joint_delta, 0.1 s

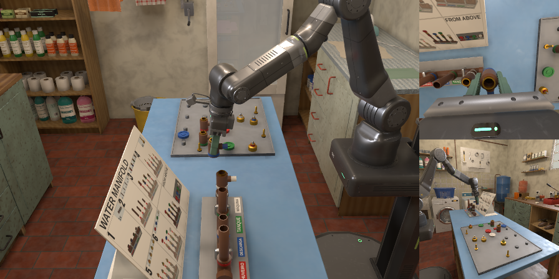R joints -21 38 78 -5 55 24, 617 133 186, 17 -1 -99, 0 -100 1, 34. Torso joints 496. Base. Camera 602 1077 791, 2 -85 -52, -100 -1 -3

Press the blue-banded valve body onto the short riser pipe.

R448510472494520553466 B500500500
